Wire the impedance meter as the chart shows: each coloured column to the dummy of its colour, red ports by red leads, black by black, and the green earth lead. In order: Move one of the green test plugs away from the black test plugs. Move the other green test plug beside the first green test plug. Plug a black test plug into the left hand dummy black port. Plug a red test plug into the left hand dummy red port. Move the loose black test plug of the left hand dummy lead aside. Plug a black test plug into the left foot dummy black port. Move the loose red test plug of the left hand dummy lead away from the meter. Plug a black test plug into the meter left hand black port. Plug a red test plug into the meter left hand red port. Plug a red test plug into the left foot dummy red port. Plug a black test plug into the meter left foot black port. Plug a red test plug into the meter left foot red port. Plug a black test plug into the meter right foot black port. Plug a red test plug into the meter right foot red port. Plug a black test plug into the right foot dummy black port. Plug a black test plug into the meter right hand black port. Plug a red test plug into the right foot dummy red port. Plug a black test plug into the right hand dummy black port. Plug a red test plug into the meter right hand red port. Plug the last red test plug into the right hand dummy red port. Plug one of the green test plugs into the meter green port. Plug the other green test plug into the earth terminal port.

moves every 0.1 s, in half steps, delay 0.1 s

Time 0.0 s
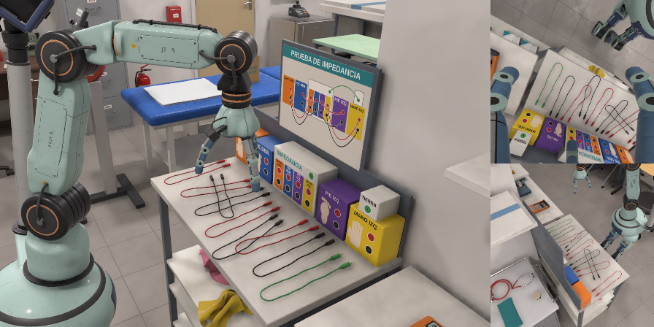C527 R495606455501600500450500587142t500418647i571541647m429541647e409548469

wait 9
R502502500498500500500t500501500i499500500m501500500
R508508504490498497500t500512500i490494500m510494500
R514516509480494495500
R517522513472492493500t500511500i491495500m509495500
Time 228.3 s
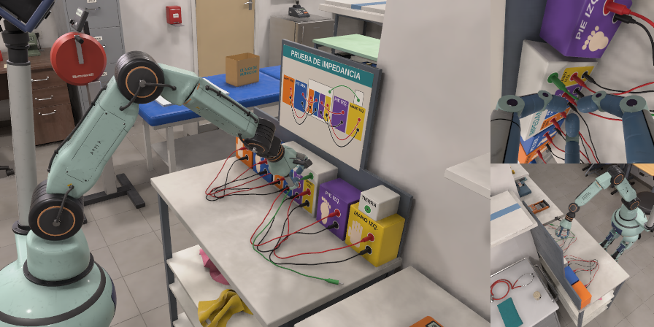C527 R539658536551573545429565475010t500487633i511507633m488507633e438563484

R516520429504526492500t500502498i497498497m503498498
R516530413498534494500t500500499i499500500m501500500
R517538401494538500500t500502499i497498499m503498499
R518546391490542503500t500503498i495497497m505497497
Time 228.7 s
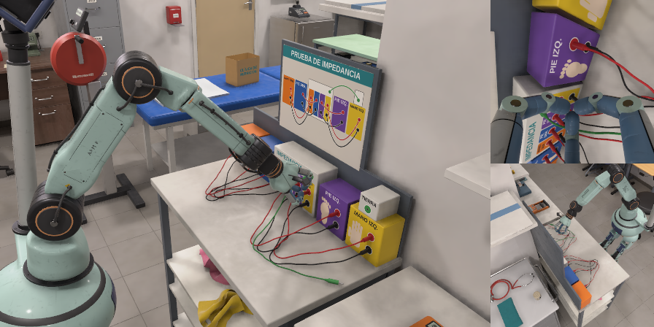C527 R543664517562572532427567492006t500488632i509506632m490505632e439563481

R520552391488542507500
R517558393480544509500t500500501i501501501m499501501
R519562393474546509500
R519562397482542509500
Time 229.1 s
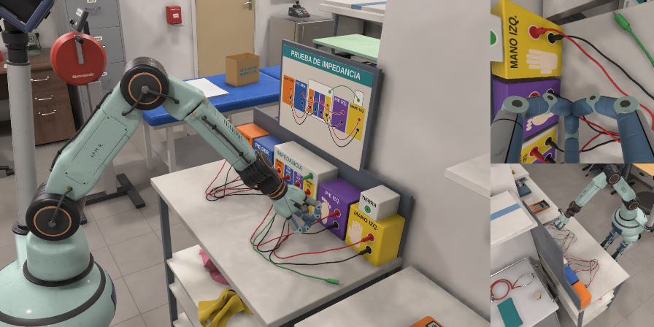C527 R547677492563577501423563507003t500490632i508505631m492505631e445567480

R519560403496534510500t500499501
R516558413497530510500
R514552427496526508500
R508532456496516506500
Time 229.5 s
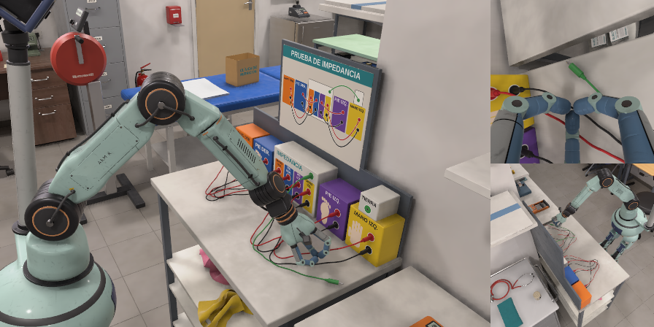C527 R550690473556582485422558523005t500489632i509505632m491505632e454575477

R503510486
hold
hold
R510504497500502502500t500494500i506503500m494503500
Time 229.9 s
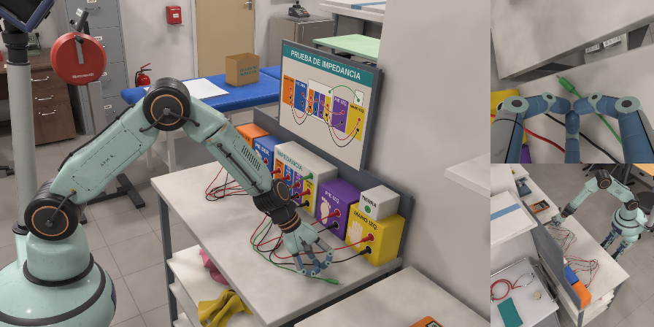C527 R550691471554582483422557524005t500489633i509505632m491505632e455576477

R518510491502502504500t500493500i507504500
R522518491502502506500
R520520493502502506500m497502501
R518522495
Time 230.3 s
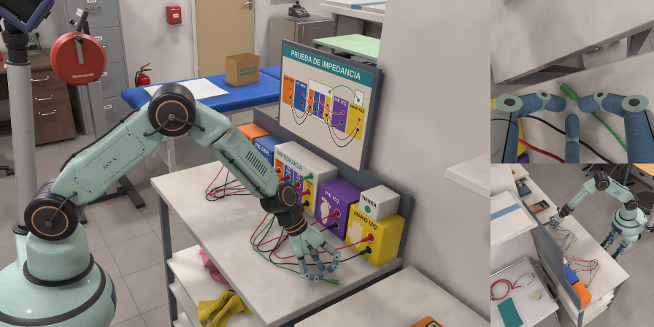C527 R554694469551585483420553526019t500482633i515509632m485508632e459581476

R514522495502500502500
R508522496
R504520498
R502512500
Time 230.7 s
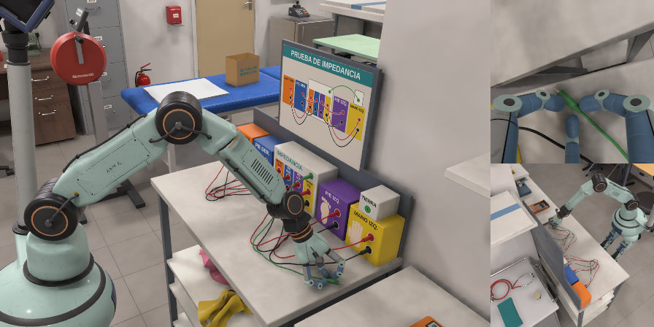C527 R556699468550585484419552527019t500482633i516509632m485508632e462584475

hold
Ri500501501
hold
Rt500505500i496499501m504499500
hold
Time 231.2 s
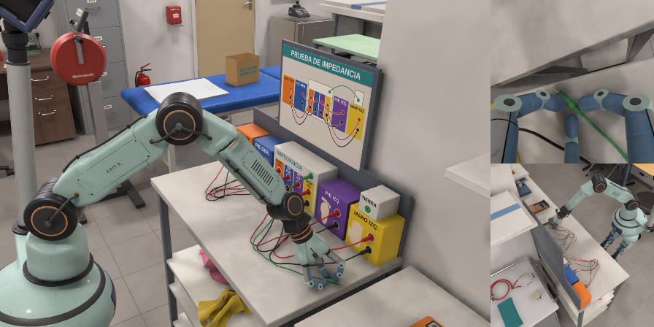C527 R556699469550585484419552527018t500483633i516507632m485507632e462585475

Rt500505500m504499500
Rt500499500i495499500m504498500
Ri495498500m504498500
Rm504498500
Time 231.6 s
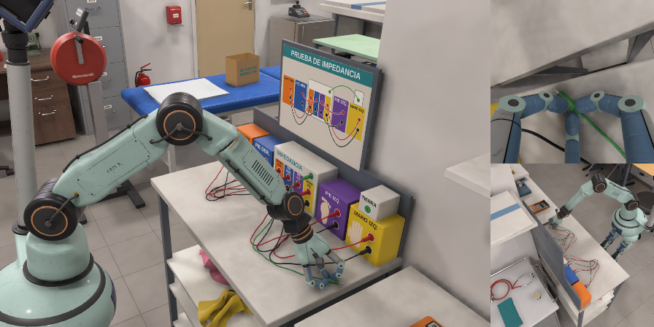C527 R556699468550585484419552527010t500485632i511505633m490506632e462585475

Ri500501500m504498500
R502506500t500501500i498500499m502500499
Rt500504498i495499496m504498496
hold
